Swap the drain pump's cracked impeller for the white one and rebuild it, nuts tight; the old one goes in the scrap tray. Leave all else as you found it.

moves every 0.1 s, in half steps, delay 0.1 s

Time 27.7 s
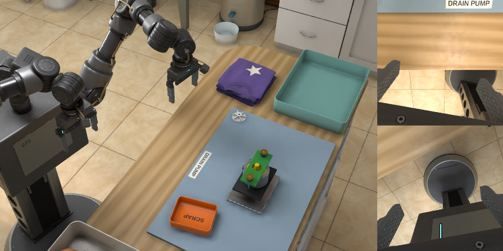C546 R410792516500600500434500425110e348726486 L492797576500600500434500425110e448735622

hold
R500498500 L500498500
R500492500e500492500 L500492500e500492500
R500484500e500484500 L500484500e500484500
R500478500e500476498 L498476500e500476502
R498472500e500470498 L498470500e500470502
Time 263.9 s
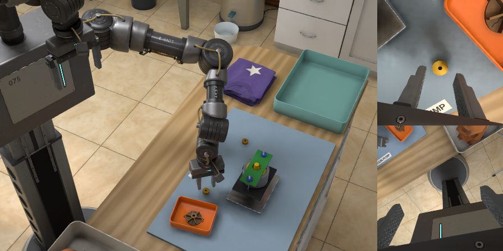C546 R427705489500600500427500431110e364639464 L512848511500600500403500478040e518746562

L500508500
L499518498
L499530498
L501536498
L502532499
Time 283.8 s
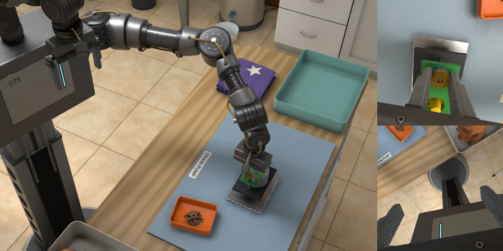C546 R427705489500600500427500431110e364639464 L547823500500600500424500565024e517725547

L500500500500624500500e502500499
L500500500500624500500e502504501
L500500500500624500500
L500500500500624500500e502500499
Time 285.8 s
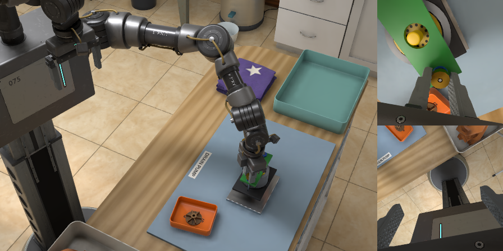C546 R427705489500600500427500431110e364639464 L547823500500600500532500405024e517720545

L500500500500376500500
L500500500500376500500
L500500500500376500500
L498500501500376500500
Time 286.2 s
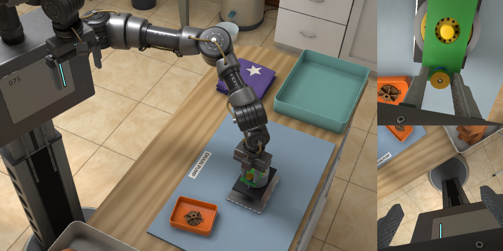C546 R427705489500600500427500431110e364639464 L547823500500600500589500455033e518725547

L500500500500376500500
L500500500500376500500
L499500498500374500500
L500500500500376500500e499512504
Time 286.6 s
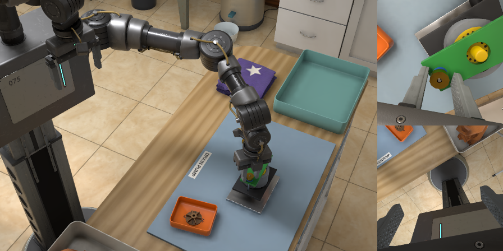C546 R427705489500600500427500431110e364639464 L547823500500600500591500541033e518730549

L498500501500376500500
L500498500500376500500e499496502
L498498501500374500500
L499498498500376500500e499496498
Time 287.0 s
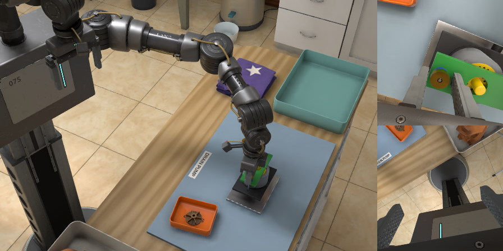C546 R427705489500600500427500431110e364639464 L547823501500600500525500597033e518732549

L500500500500376500500e501496498
L499500498500376500500
L498500501500376500500e501502502
L498500501500376500500e500494500
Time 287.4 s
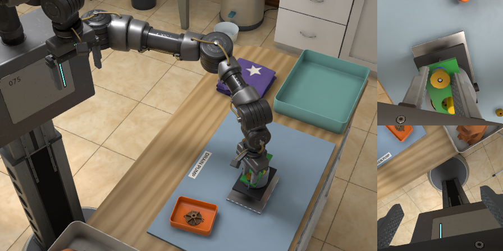C546 R427705489500600500427500431110e364639464 L547823500500600500440500580033e518732549

L500500500500376500500
L500500500500376500500e501504498
L500500500500376500500e499496498
L500498500500376500500
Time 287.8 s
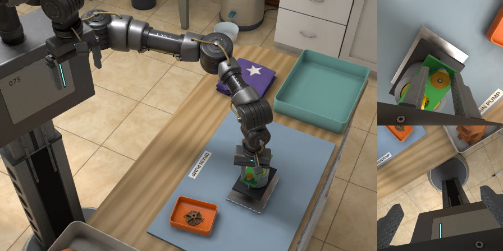C546 R427705489500600500427500431110e364639464 L547823500500600500400500504033e518733549

L500498500500376500500e498500501
L498500501500376500500e500500500
L498500501500374500500e500498500
L498500501498392501485
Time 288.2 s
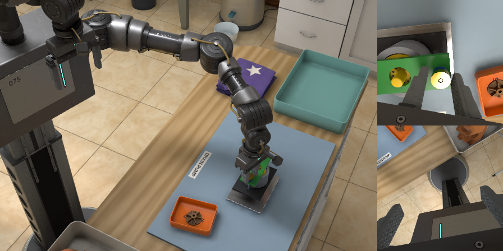C546 R427705489500600500427500431110e364639464 L547823500500600500434500425033e518732549

L500500500500474500500
L500500500500564500500e502486493
L499500498500614500500
L500498500500624500500
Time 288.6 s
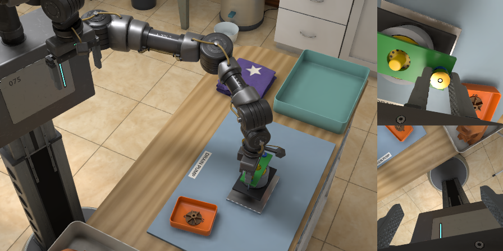C546 R427705490500600500427500431110e364639464 L547823500500600500452500412024e518732549

L500498500500624500500
L500498500500626500493e498474492
L500498500500626500504
L500498500500624500500
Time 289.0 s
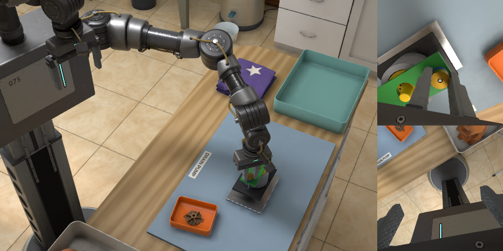C546 R427705489500600500427500431110e364639464 L547823500500600500402500482023e518727548

L500500500500624500500e501496498
L500500500500624500500
L500500500500624500500e501498498
L500500500500624500500e502502499
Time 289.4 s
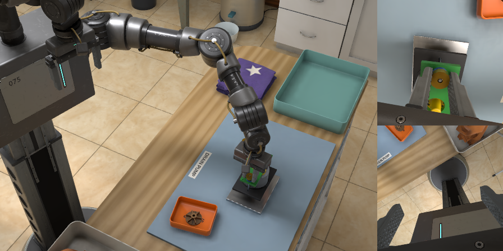C546 R427705489500600500427500431110e364639464 L547823500500600500424500565023e517725547

L500500500500622500500e502502501
Re500500500 L500500500500624500500e501498502
L500500500500626500500e502498499
Re501496496 L500500500500624500500e501502504
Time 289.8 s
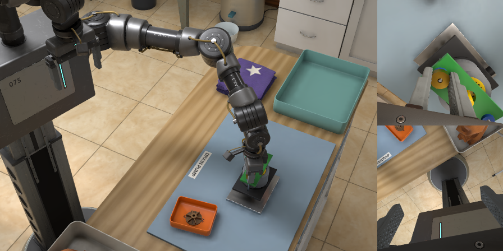C546 R427705489500600500427500431110e364639465 L547823500500600500503500600023e517725547

L500500500500624500500e502502501
Re503494495 L500500500500626500500e501496502
L500500500500626500500e502500499
L500500500500624500500e503500501
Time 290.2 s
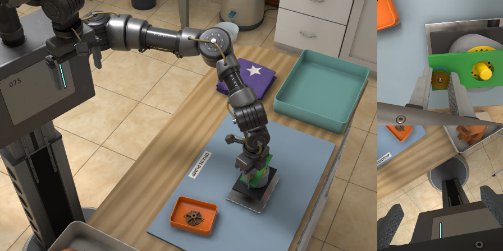C546 R427705489500600500427500431110e363640465 L547823500500600500579500561023e517725547

Re501500497 L500500500500624500500e501502504
L500500500500624500500
L500500500500624500500e502498499
L500500500500626500500
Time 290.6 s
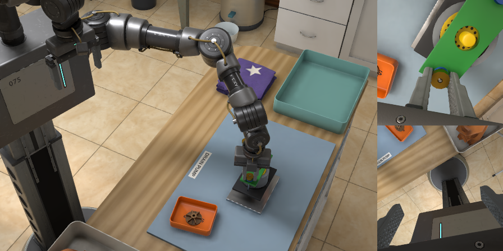C546 R427704489500600500427500431110e364639464 L547824500500600500597500477023e517725546

L500500500500624500500
L500500500500614500500
L500500500500574500500
hold
